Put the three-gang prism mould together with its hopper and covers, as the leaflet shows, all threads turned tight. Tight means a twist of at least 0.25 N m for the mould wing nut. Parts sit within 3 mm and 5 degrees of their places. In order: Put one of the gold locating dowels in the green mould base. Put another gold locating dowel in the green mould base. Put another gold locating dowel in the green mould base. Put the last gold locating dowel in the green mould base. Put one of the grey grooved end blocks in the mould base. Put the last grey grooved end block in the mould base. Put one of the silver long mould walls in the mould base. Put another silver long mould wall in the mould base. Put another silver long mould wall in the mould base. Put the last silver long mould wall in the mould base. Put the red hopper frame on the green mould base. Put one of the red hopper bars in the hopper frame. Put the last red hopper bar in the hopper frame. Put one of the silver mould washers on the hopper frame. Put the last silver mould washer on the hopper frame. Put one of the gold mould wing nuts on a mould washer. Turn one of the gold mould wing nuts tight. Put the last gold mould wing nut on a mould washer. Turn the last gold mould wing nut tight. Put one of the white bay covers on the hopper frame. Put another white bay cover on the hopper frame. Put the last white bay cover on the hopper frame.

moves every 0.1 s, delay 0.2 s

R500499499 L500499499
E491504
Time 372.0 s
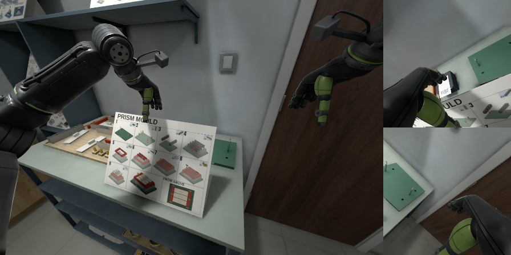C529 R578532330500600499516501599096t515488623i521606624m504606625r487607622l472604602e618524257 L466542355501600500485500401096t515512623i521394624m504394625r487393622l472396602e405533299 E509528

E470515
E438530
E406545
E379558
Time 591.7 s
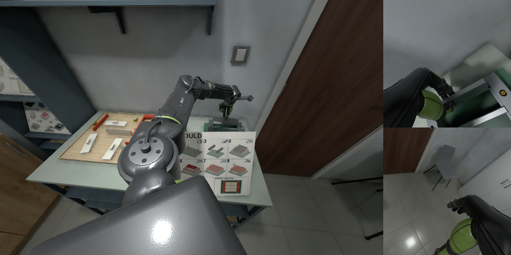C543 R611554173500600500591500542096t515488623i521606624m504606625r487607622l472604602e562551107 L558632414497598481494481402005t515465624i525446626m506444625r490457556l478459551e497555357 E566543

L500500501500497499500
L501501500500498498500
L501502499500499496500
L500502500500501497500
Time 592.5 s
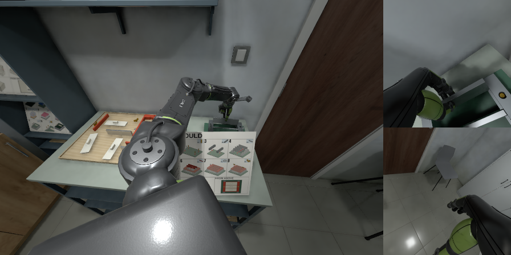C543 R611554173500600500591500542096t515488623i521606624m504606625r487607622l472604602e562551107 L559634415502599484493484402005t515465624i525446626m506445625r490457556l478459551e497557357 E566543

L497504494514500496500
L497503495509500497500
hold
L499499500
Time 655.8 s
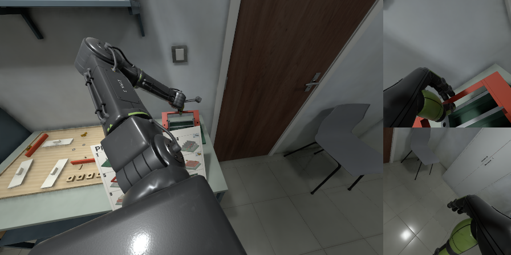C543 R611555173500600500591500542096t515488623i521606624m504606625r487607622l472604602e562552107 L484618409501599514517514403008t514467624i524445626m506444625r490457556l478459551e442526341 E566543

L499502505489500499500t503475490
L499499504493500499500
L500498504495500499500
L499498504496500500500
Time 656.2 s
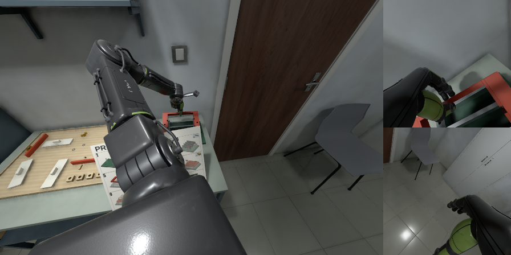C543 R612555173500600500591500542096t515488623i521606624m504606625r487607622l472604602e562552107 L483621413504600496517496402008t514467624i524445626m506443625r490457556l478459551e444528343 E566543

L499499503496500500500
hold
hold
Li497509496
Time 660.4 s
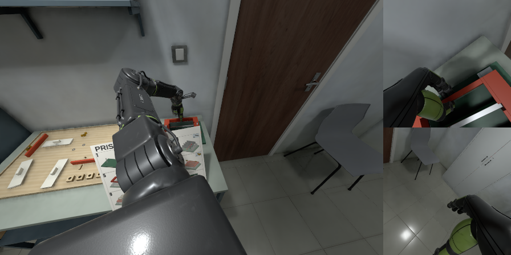C543 R612555173500600500591500542096t515488623i521606624m504606625r487607622l472604602e562552107 L483638417510595469516468407007t516463623i524442627m506441626r490457556l478459551e450547350 E566543

hold
hold
Lt501481493i498512496m500511495
L500499498501500500500t500491497i499506498m500505498
Lt500501500i500499500m499500500
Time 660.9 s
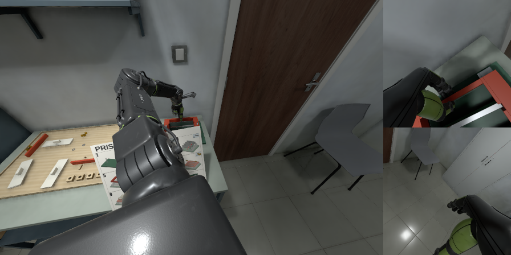C543 R612555173500600500591500542096t515488623i521606624m504606625r487607622l472604602e562552107 L483638418510594469516467407007t515464624i524442627m506441626r490457556l478459551e450547350 E566543

Lt500502500i500497500m499497500
Lt500504500i499496500m500496500
Lt500508500i500491499m500493499r500502502l500501501
Lt500506500i500494499m501495499r500502504l500501503
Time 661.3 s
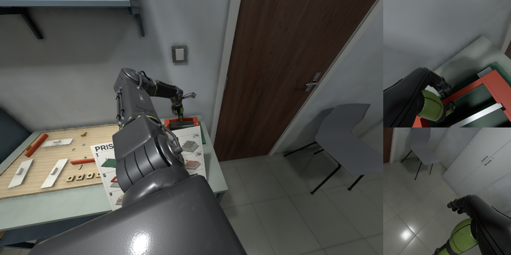C543 R612555173500600500591500542096t515488623i521606624m504606625r487607622l472604602e562552107 L483638418510595470516468407013t515466624i524439627m506438626r490457556l478459551e450547351 E566543

Lt500503500i500497499m500498499r500502507l501502506
Ll500500504
L500497498i500501500m500501500l500500502
L499492497501500501500t500500501r500500502l500500502
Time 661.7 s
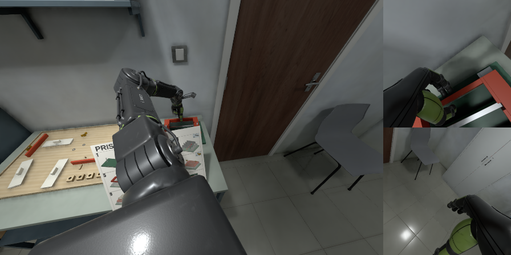C543 R611555173500600500591500542096t515488623i521606624m504606625r487607622l472604602e562552107 L483638418510595469516468407023t515472624i524434626m506434625r490459563l479460556e450547351 E566543

L499487497r500500502
L500483498r500500502
L501476500500499500500l500500502
L501468500
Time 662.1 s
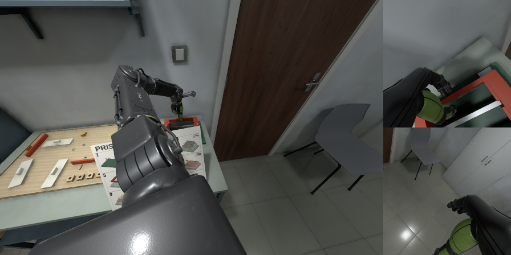C543 R611555173500600500591500542096t515488623i521606624m504606625r487607622l472604602e562552107 L483633417509595470517469406023t515472625i524434626m506435625r490459565l478460558e449543350 E566543

L500469499
L500475499
L501484499l501501500
L500493500
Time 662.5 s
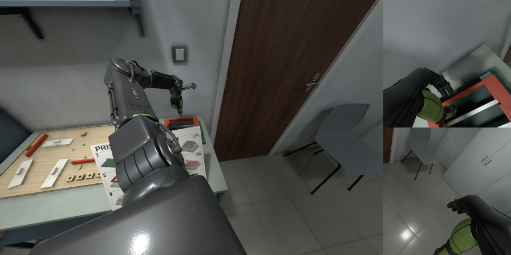C543 R611555173500600500591500542096t515488623i521606624m504606625r487607622l472604602e562552107 L483621417509595470518469406023t515472625i524434626m506435625r490459566l478460559e447538348 E566543

L500498500
hold
hold
B496501503
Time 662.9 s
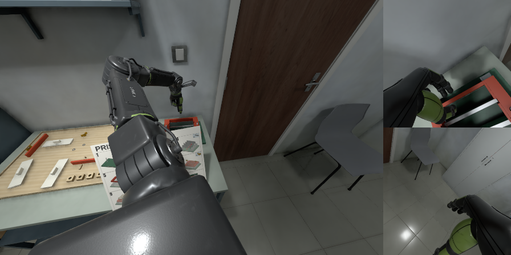C543 R611555173500600500591500542096t515488623i521606624m504606625r487607622l472604602e562552107 L483620417509595470518469407023t515472625i524434626m506435625r490460566l479461559e447537347 E566543

B487504509
B475508518
B463512526
B454514533
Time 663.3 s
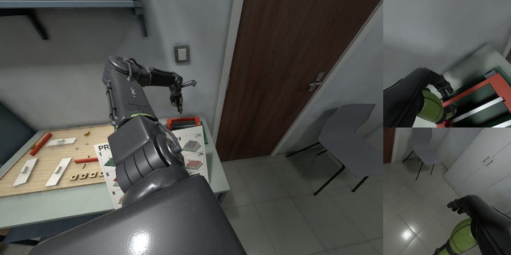C543 R611556173499600500591501542096t515488623i521606624m504606625r487607622l472604602e560552107 L482620417509595470518469407023t515472625i524434626m506435625r490460566l479461559e444537347 E566543

B447516537
B443517540
B443517540
B446515538
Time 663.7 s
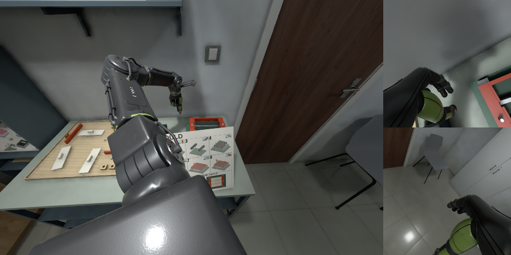C543 R611555172500600500591500542096t515488623i521606624m504606625r487607622l472604602e562552107 L483620417509595470517469407023t515472625i524434626m506435625r490460566l479461559e447537347 E566543

B452514535
B460512529
B470509521
B482506513
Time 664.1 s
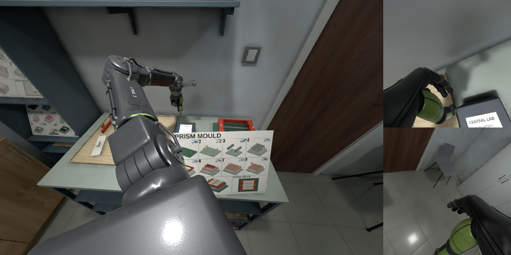C543 R612555172500600500591500542096t515488623i521606624m504606625r487607622l472604602e564552107 L484620417510595470517469407023t515472625i524434626m506435625r490460566l479461559e448537347 E566543

B493503506
B493506506
B484514514
B473523524
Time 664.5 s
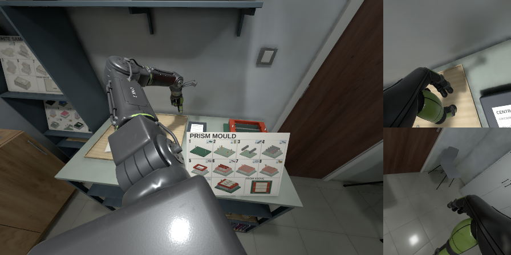C543 R612556173499600500591501542096t515488623i521606624m504606625r487607622l472604602e561551107 L483620417509595470518469407023t515472625i524434626m506435625r490460566l479461559e446538348 E566543

B464529531
B457534536
B453538540
B452538541
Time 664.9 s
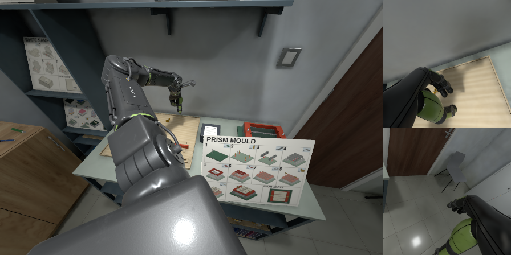C543 R610555173500600500591500542096t515488623i521606624m504606625r487607622l472604602e561552107 L482620417509595470518469407023t515472625i524434626m506435625r490460566l479461559e446537347 E566543

B455536539
B459533536
B465528531
B474521523
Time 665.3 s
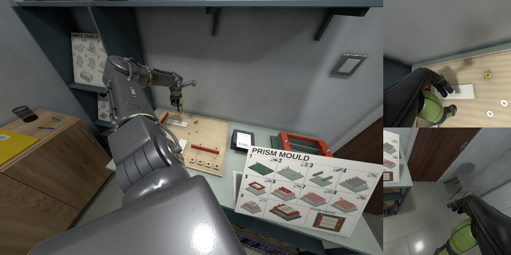C543 R612555172500600500591500542096t515488623i521606624m504606625r487607622l472604602e563552106 L483620417510595470517469407023t515472625i524434626m506435625r490460566l479461559e447537347 E566543

B484513514
B494505505
hold
hold
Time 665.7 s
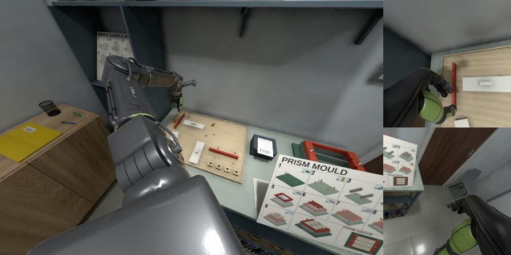C543 R613555172500600500591500541096t515488623i521606624m504606625r487607622l472604602e565552106 L484620417510595470517469407023t515472625i524434626m506435625r490460566l479461559e449537347 E566543

hold
hold
hold
hold
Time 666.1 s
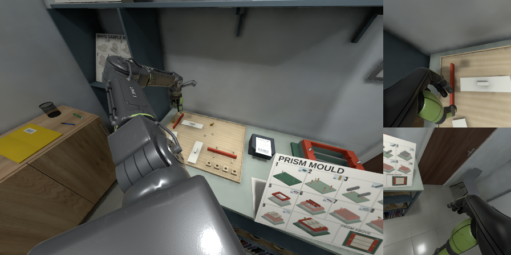C543 R611555173500600500591500542096t515488623i521606624m504606625r487607622l472604602e562552107 L483620417509595470518469407023t515472625i524434626m506435625r490460566l479461559e446537348 E566543

hold
hold
L500499501501496501500
L499500503503492501500
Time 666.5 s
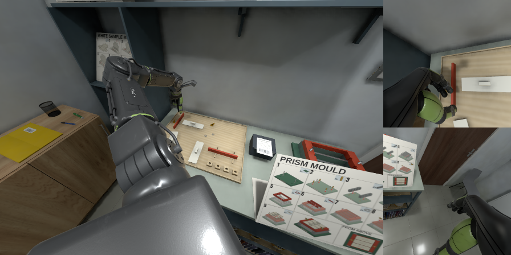C543 R611555173500600500591500542096t515488623i521606624m504606625r487607622l472604602e563552107 L483620417509595470518469407023t515472625i524434626m506435625r490460566l479461559e447537347 E566543

L498502505504488502500
L497503506504484503500
L497504507505483503500
L497503507505483503500
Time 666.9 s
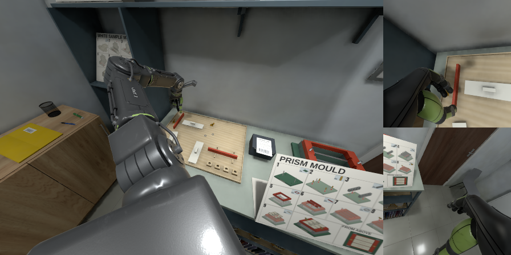C543 R611555173500600500591500542096t515488623i521606624m504606625r487607622l472604602e563552107 L482621420511597476535474410023t515472625i524434626m506435625r490460566l479461559e448538348 E566543

L498504507505482504500
L498506507505482504500
L497506507504483504500
L497506507504483504500
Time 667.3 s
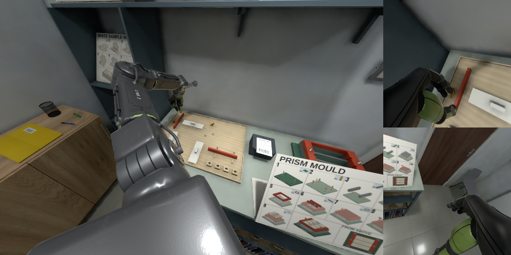C543 R611555173500600500591500542096t515488623i521606624m504606625r487607622l472604602e562552107 L481624424511599488562484423023t515472625i524434626m506435625r490460566l479461559e451544351 E566543

L497509507504482504500
L498510507504482505500
L498511507503483505500
L498512507503483505500
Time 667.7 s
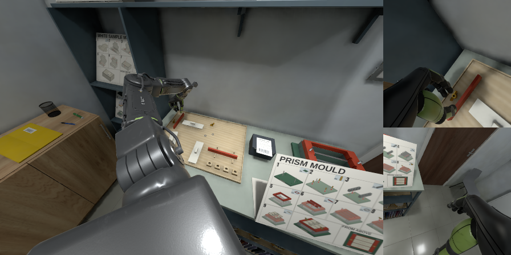C543 R611555173500600500591500542096t515488623i521606624m504606625r487607622l472604602e562552107 L479628428507600495579491439023t515472625i524434626m506435625r490460566l479461559e455555353 E566543

L498517506503483505500
L499522505503485505500
L500522503502491503500
L500519500
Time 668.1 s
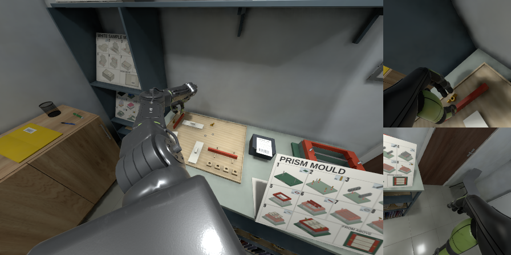C543 R611555173500600500591500542096t515488623i521606624m504606625r487607622l472604602e562552107 L478635431501600499592499461022t515472625i524434626m506435625r490460566l479461559e466571354 E566543

L499510499501499501500
L499503499
hold
hold
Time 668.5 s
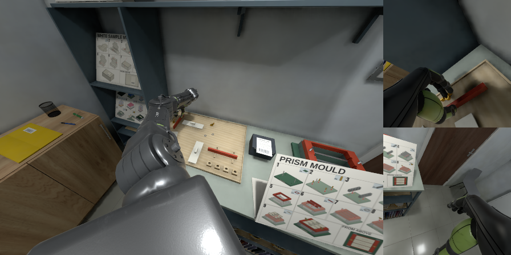C543 R611555173500600500591500542096t515488623i521606624m504606625r487607622l472604602e562552107 L478641431499600500593501464022t515472625i524434626m506435625r490460566l479461559e470575354 E566543

hold
hold
L499498499
L498498499
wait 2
